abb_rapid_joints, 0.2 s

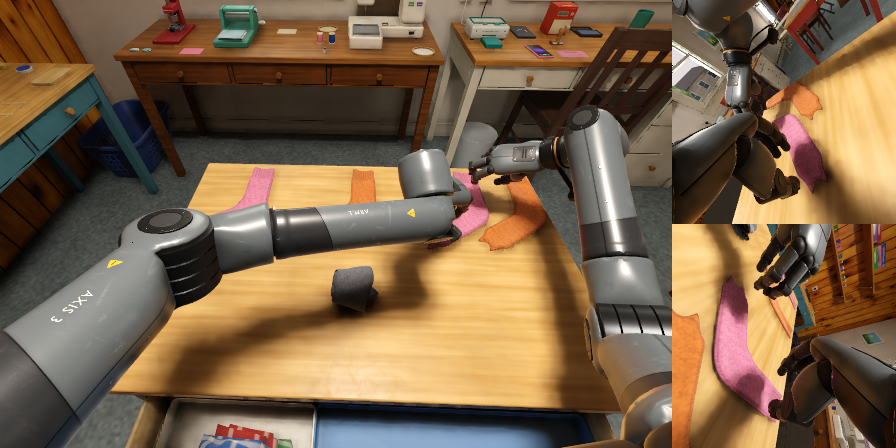R joints 27 38 15 75 71 -81 -92, 654 -440 187, 50 -4 -87, 27 96 11, 36, tips 17 21 123, 26 73 125, 6 73 124, -13 41 67. L joints 74 3 -77 74 43 -50 26, 543 -281 187, 22 4 -97, -41 91 -6, 38, tips 17 -20 123, 26 -74 124, 6 -74 124, -13 -40 67. Torso joints 592. Base. Head -7 49. Camera 128 -10 679, 65 -8 -75, -12 -99 0
T_ROB_R: MoveAbsJ [27.1,38.4,14.5,74.6,71.1,-81.1,-91.7], vmax, fine, tool0;
T_ROB_R: g_MoveTo 36.0;
T_ROB_R: Set_thumb [16.9,20.8,123.2];
T_ROB_R: Set_index [25.9,73.3,124.9];
T_ROB_R: Set_middle [5.6,73.4,124.1];
T_ROB_R: Set_ring [-13.1,40.6,67.1];
T_ROB_L: MoveAbsJ [74.2,3.3,-77.4,73.8,43.4,-50.4,26.1], vmax, fine, tool0;
T_ROB_L: g_MoveTo 37.8;
T_ROB_L: Set_thumb [17.0,-19.8,123.3];
T_ROB_L: Set_index [26.0,-74.0,124.4];
T_ROB_L: Set_middle [5.6,-74.1,124.2];
T_ROB_L: Set_ring [-13.1,-39.8,66.9];
Set_torso [592.1];
Set_base [0.0,0.0,0.0];
Set_head [-7.0,48.7];

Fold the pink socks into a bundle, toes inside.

T_ROB_R: MoveAbsJ [29.1,37.6,13.1,71.4,70.3,-79.4,-93.0], vmax, fine, tool0;
T_ROB_R: g_MoveTo 36.4;
T_ROB_R: Set_thumb [17.0,20.6,123.2];
T_ROB_R: Set_index [25.9,73.7,124.5];
T_ROB_R: Set_middle [5.6,73.5,124.2];
T_ROB_R: Set_ring [-13.2,40.1,66.8];
T_ROB_L: MoveAbsJ [74.4,0.2,-78.0,68.7,43.8,-48.3,25.1], vmax, fine, tool0;
T_ROB_L: g_MoveTo 38.0;
T_ROB_L: Set_thumb [17.0,-19.6,123.3];
T_ROB_L: Set_index [25.6,-74.1,124.3];
T_ROB_L: Set_middle [5.6,-74.2,124.2];
T_ROB_L: Set_ring [-13.2,-39.8,67.0];
Set_base [0.1,0.0,0.0];
